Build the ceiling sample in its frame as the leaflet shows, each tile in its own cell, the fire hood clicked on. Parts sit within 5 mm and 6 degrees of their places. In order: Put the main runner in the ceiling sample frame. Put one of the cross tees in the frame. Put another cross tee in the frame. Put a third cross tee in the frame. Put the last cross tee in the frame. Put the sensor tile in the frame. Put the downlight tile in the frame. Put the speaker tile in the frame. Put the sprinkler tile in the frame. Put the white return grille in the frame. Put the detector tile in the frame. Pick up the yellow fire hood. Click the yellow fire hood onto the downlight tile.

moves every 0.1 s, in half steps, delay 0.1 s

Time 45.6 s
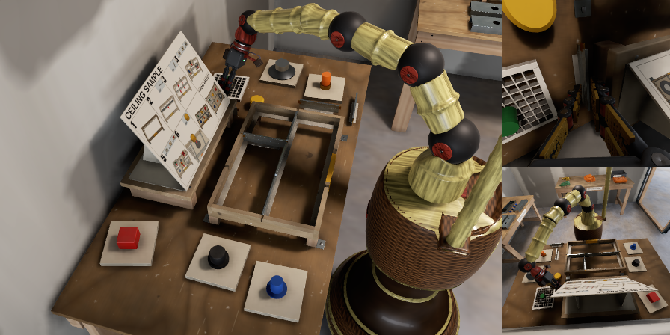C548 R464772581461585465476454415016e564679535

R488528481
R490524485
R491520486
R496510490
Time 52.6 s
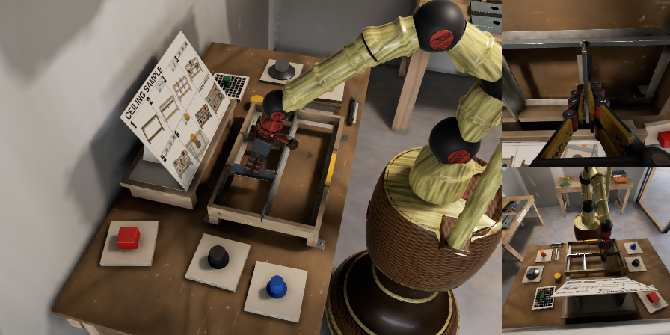C548 R492764485473596507475500403004e597637473

R499516503
R502516503
hold
hold
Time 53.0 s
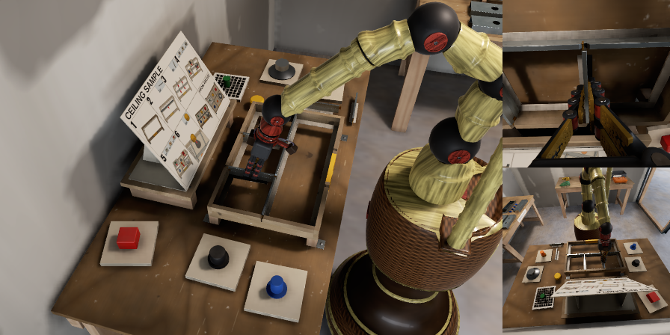C548 R492768485473596507474500403004e594638473

hold
R501500502500498500518
hold
hold
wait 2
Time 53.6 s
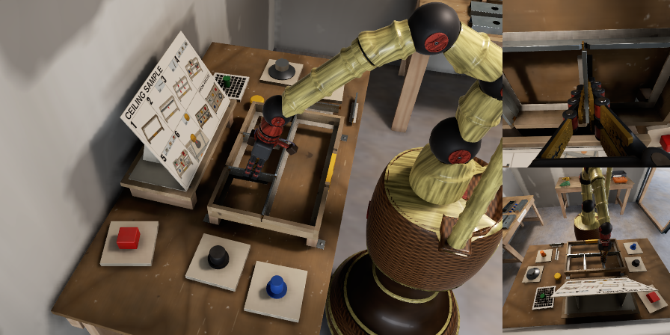C548 R492768485473596507475500403006e594638473

R503496501500500500500
hold
hold
hold
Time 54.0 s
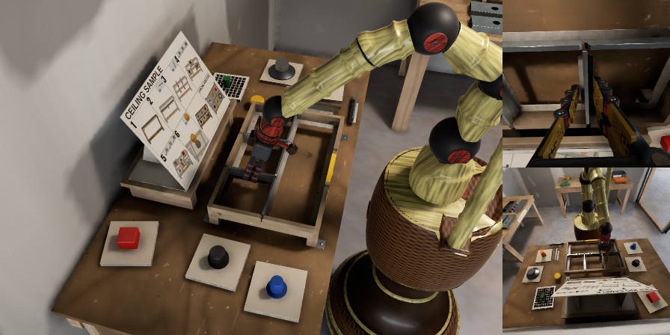C548 R492768485473596507475500403024e594638473

hold
R501482502500500500506
R505462504
R510440512
R523432528
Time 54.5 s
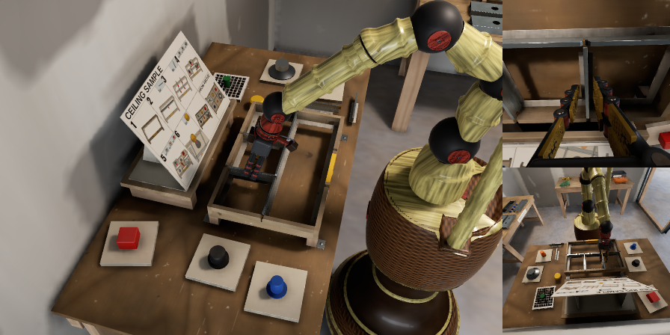C548 R492764485473596507475500403024e596637473

R541446554
R558468577
R566486591
R567492592500500500500
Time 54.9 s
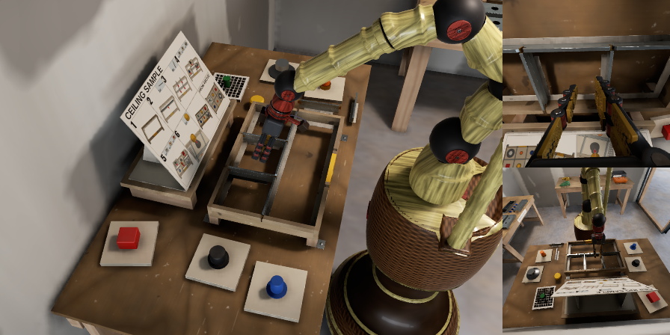C548 R501755497472596507475500403030e606632474

R569496591
R569498591501502502500
R567498592
R569498591
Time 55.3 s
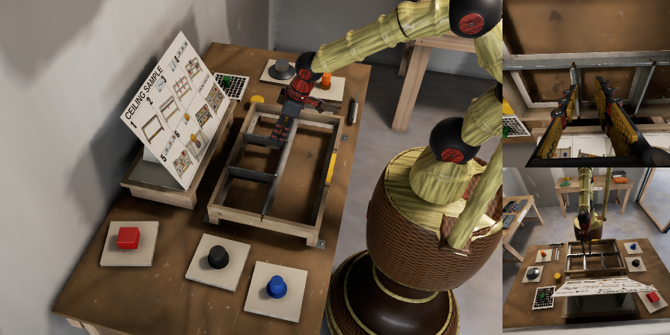C548 R515754515471595507474499403030e615631476

R569498591
R567498592
R567500592
R567498592
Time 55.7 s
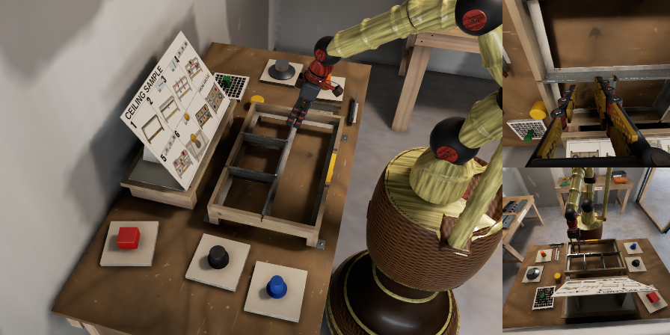C548 R529754534471595507474499403030e619630478

R569498591503500501500
R569498591
R569500591
R566504591502502499500
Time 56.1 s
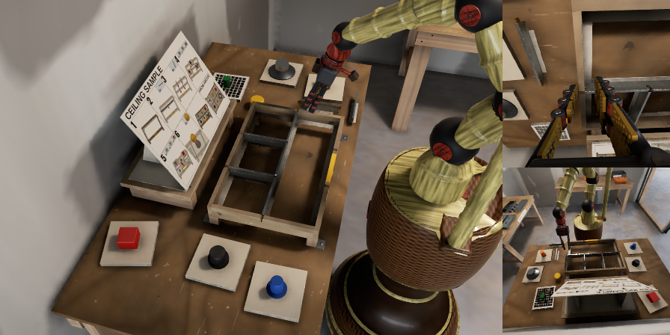C548 R543754552470595507475499403030e621631481

R561510587
R557516583
R549532571
R539544558
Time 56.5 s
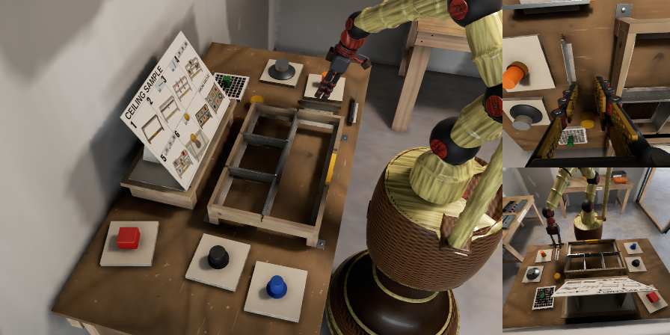C548 R556757570470595507474499403030e620632488

R521542537
R508534516
R501518502503500501500
hold
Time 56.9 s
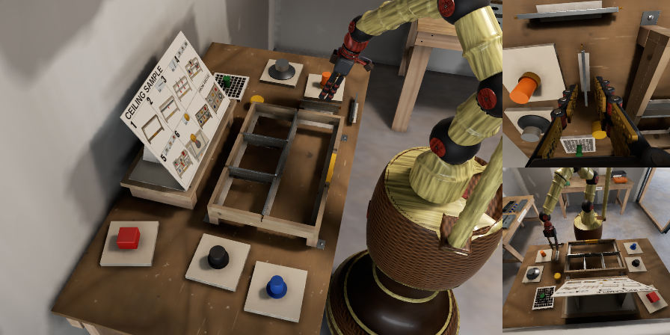C548 R560766577470595507474499403030e617636496

R501496497
hold
hold
hold
hold
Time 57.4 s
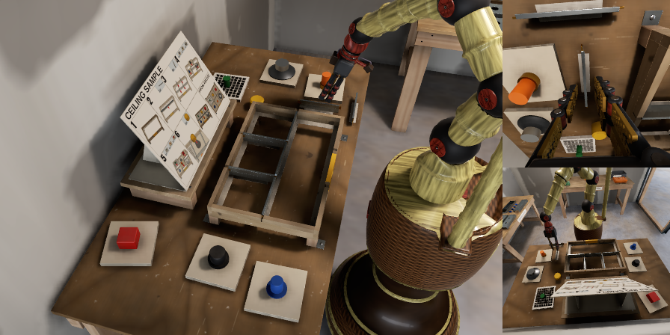C548 R559766577470595508474500403030e617636497

R500496496
hold
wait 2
R498512501
R493530504
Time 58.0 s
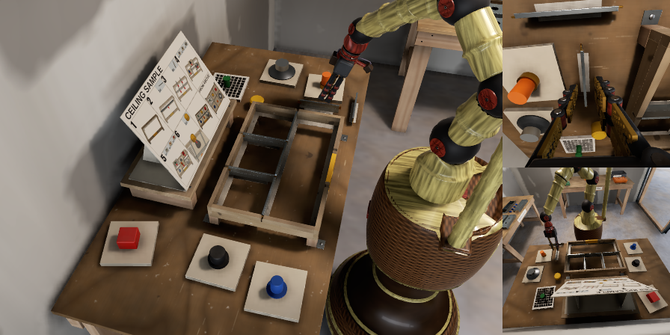C548 R559766576470595508474500403030e617636496

R485548507
R483554506
R486548504
R491534501
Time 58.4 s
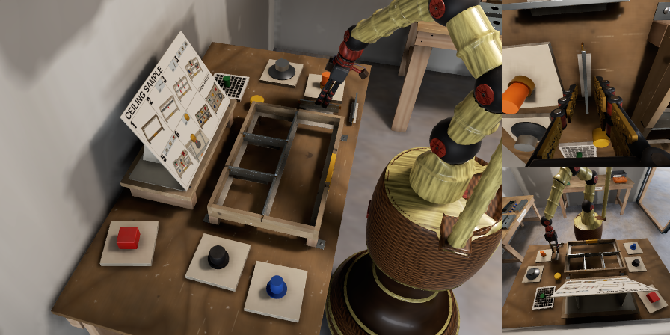C548 R556775578470595507474499403030e614640502

R496516500
hold
hold
hold
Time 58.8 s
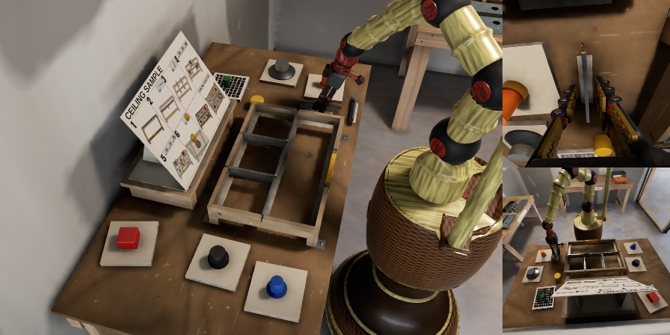C548 R555780579470595508474500403030e612643505

R501496497500500500470
hold
hold
hold
hold
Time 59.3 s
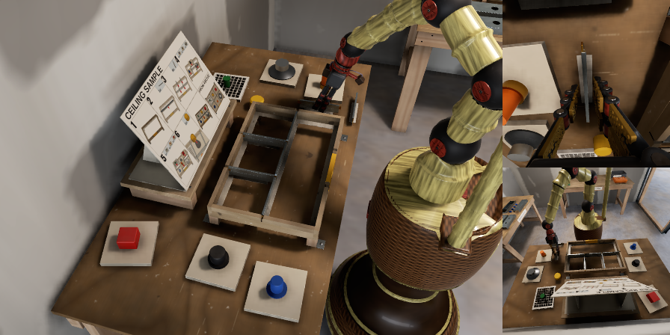C548 R555780579470595508474500403021e612643505

hold
hold
hold
hold
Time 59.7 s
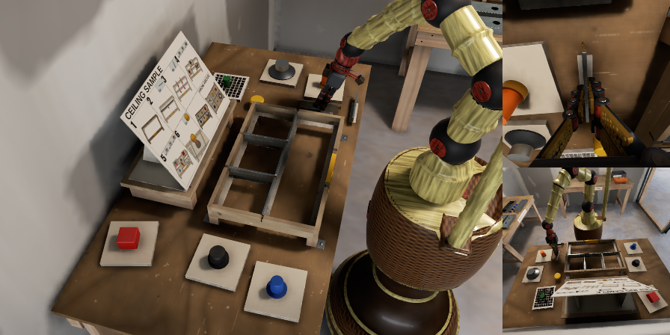C548 R555780579470595508474500403005e612643505

hold
hold
hold
R502482499
R502464496
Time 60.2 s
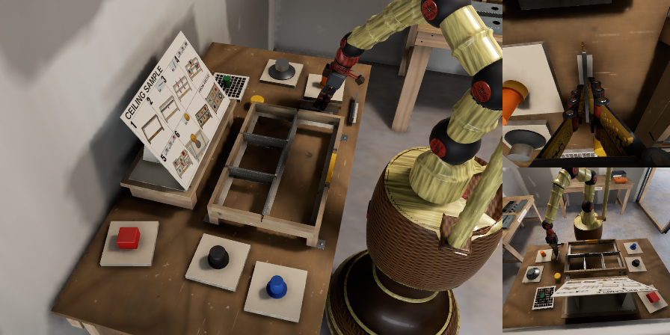C548 R555780579470595508474500403004e612643505

R501438494
R500420488
R497406476501500497500
R494406457
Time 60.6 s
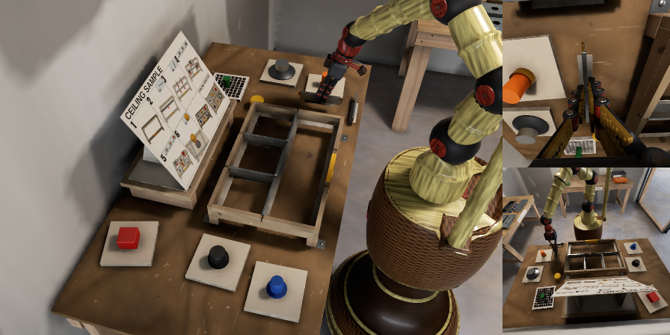C548 R555767577470595508474500403004e614638500

R487418435498500497500
R483436416497500495500
R482458403497500492500
R482476396496500490500
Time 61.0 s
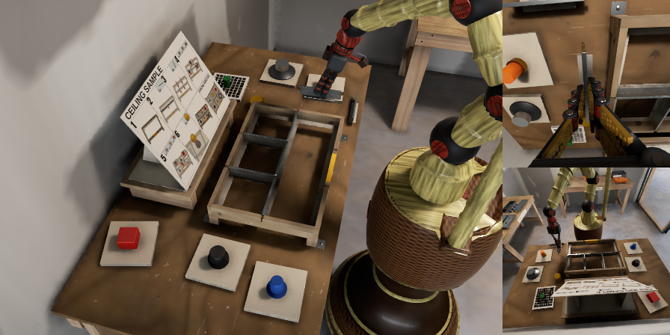C548 R552752563473596508473501404004e620630486

R481488394496500493500
R481494394496500493500
R481496394496500493500
R481498394496500493500
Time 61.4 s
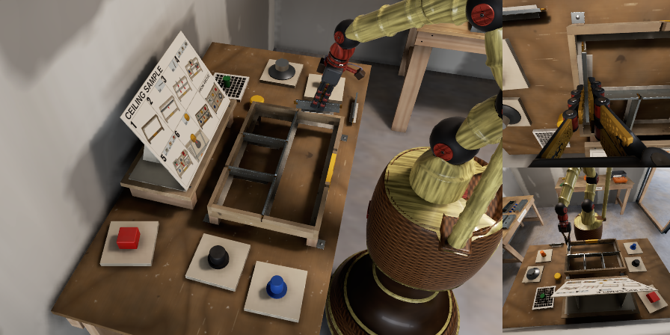C548 R547750542479597507473501404004e625627476

R483500397496500493500
R483502402494500494500
R483504409494500494500
R485506420
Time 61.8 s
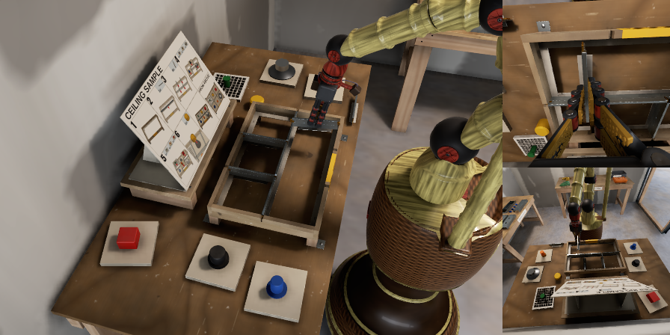C548 R542751521484598506473501404004e628626471

R489510441498498497500
R495512463
R499508484497500499500
hold
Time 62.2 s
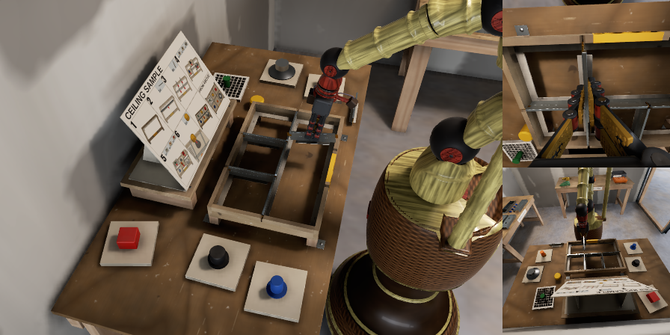C548 R540753510486599505473501404004e628626471

hold
hold
hold
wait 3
R503498505
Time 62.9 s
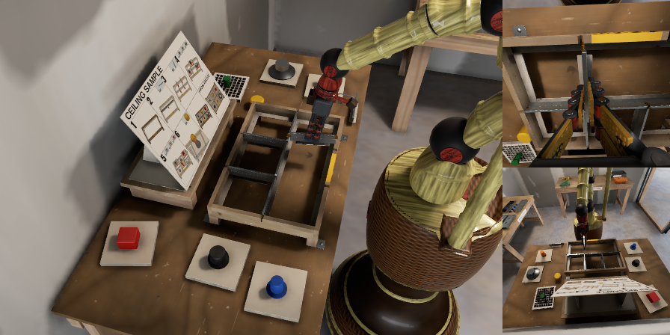C548 R540753510486599504473500404004e628626471

R504500510
R503506508
R502512503
R503522501
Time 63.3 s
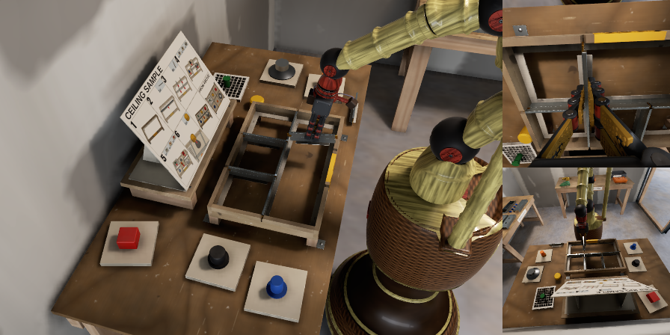C548 R540755512486599504473500404004e627626471

R503526501
R503526501
R503520501
R503512501
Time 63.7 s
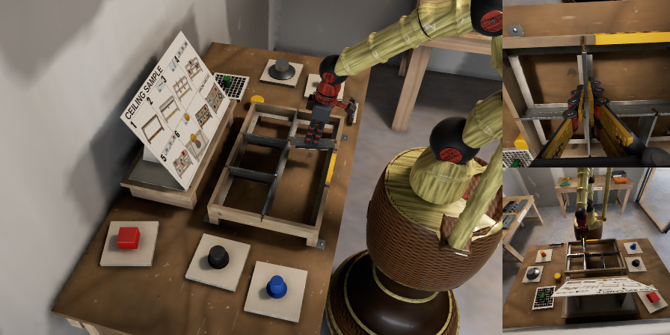C548 R540760512486599504473500404004e624627473

R503504501
R497500502
R494500501499500503500
R497506502503500512500
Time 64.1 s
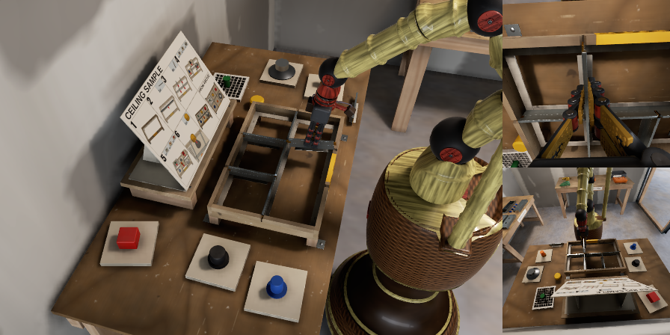C548 R539762512486599504473500404004e623628473

R503514501506500520500
R506514499505500523500
R506514499504500518500
R506514501
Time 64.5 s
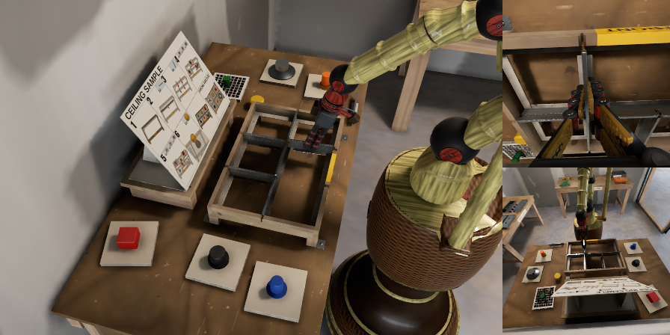C548 R540765512473596507473500404004e627629471

R506512501
R503508501
R502506499
R503504501
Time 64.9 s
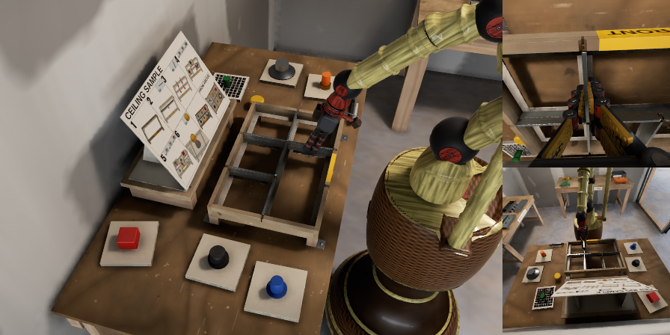C548 R540768512471595508473500404004e628630471

hold
hold
R503502501500500500500
R503502501500500500518
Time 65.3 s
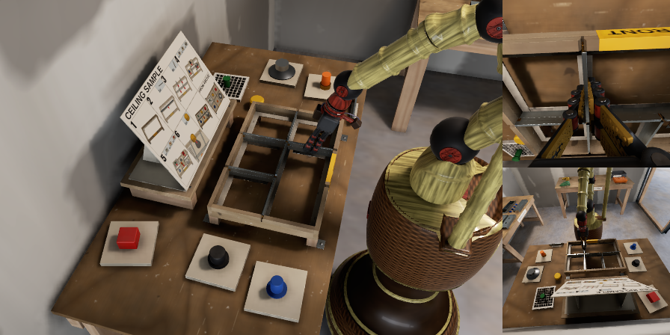C548 R540768512470595508473500404004e628630471

hold
hold
hold
hold
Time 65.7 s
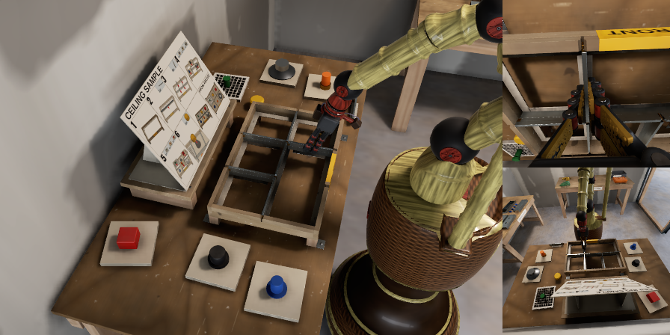C548 R540768512470595508473500404007e628630471

hold
hold
hold
hold
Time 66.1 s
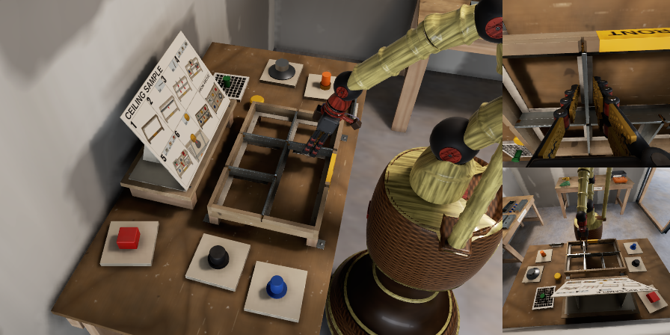C548 R540769512470595508473500404024e628631471

hold
R503480501500500500506
R503462501
R507440507500506500500
R515434517500512500500
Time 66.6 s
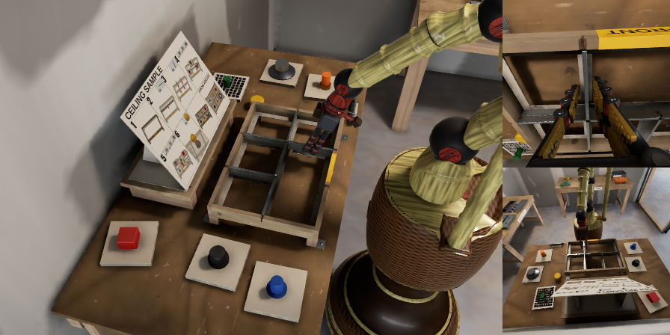C548 R540765512470595508473500404024e630630470

R526446533500524500500
R533470545499534498500
R537488552499538498500
R538494554499540498500
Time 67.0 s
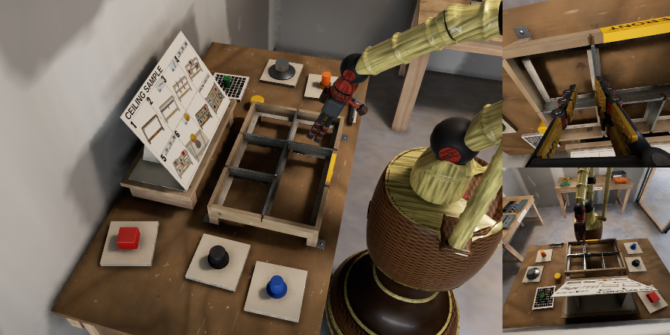C548 R545755517472595512459500409030e637627466

R542498552499540498500
R544498551501540497500
R542498552501540497500
R542498552501540497500
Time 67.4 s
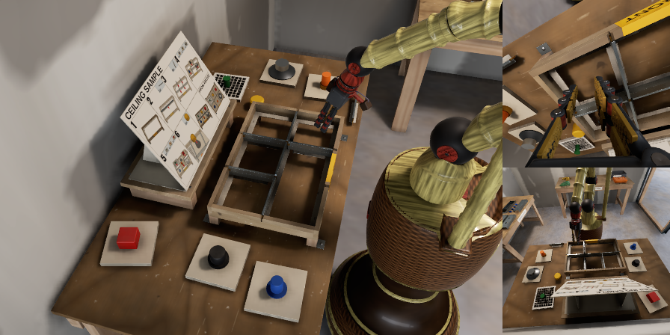C548 R552754528476595518436499424030e637627465

R542500552502540499500
R541500550502540499500
R539498551501540497500
R540498553501540497500
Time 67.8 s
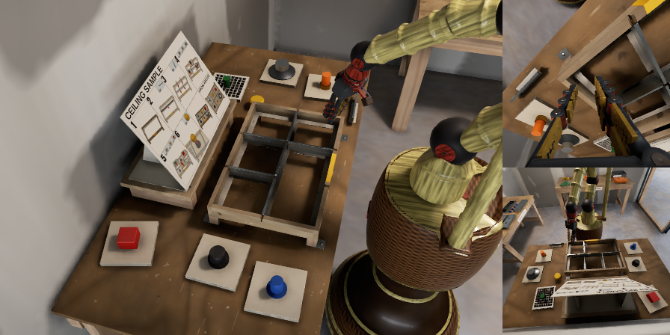C548 R561754538483596524417499444030e636627465

R540498553502540499500
R541500550500540500500
R541498550500540500500
R541500550501540497500
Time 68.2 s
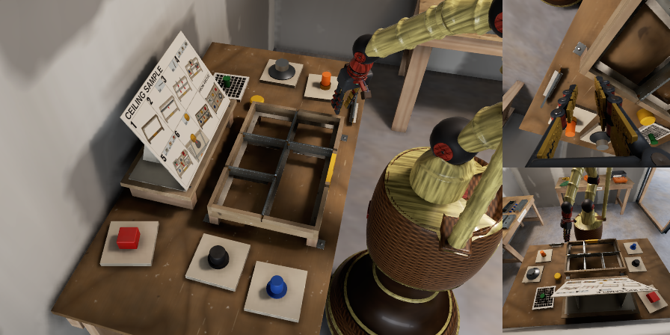C548 R569754548490596527405499469030e633627467

R541500550501540497500
R541502550501540497500
R540506548500538500500
R539514547500536500500
